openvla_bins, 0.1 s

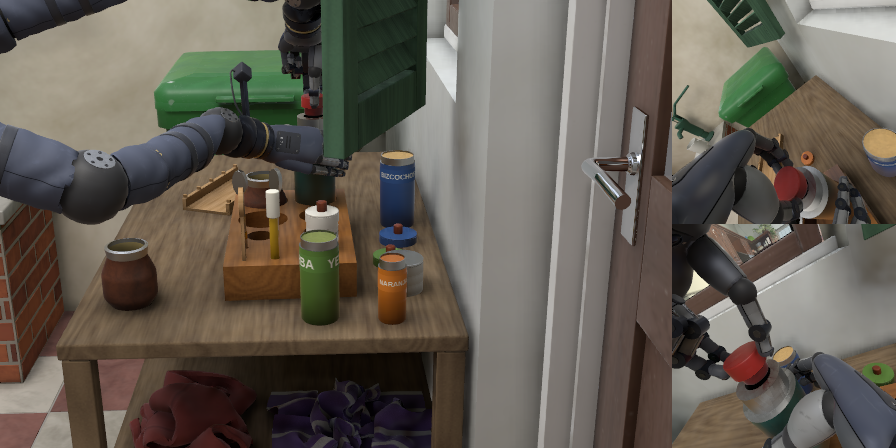R -37 -131 1618, 21 11 97, 97 7 -22, 94, tips 15 -8 124, 21 101 125, 4 101 126, -12 102 122, -28 101 104. L -38 -218 1589, 1 94 35, 5 34 -94, 34, tips 15 -19 125, 24 -68 125, 6 -68 126, -10 -43 56, -22 -42 51. Base. Camera 1321, -1 -94 -35

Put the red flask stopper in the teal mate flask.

128 128 128 128 128 128 249 128 128 128 128 128 128 128 128 128 128 128 128 128 128 128 128 129 128 128 128 128 52 128 128 128 128 128 128 128 128 128 128 128 128 128 128 128 128 128 128
